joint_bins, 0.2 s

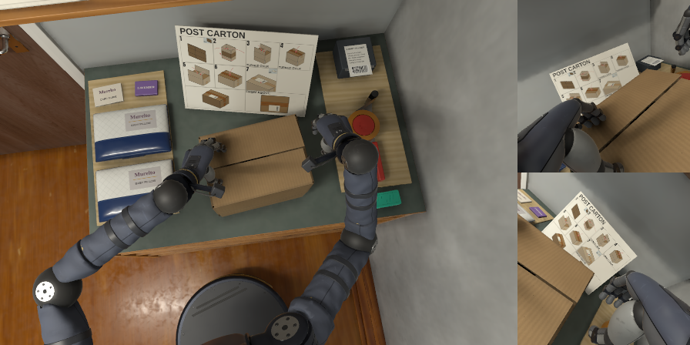R joints 35 54 21 105 51 -113 6, 462 -516 1099, 1 0 -100, 98 -17 1, 44, tips 15 18 125, 21 76 125, 4 76 125, -13 77 121, -27 79 109. L joints 93 -5 -83 76 67 -58 63, 528 -250 1060, -10 -33 -94, -87 49 -8, 72, tips 18 -4 124, 21 -91 126, 4 -91 125, -12 -93 122, -27 -93 108. Torso joints 672. Base. Camera 262 -232 2034, 20 -10 -97, -44 -90 0

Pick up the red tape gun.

90 141 138 130 115 151 168 116 128 128 128 128 128 128 128 128 128 128 128 128 128 128 128 131 126 123 123 139 136 118 196 128 128 128 128 128 128 128 128 128 128 128 128 128 128 128 128 128 128 128
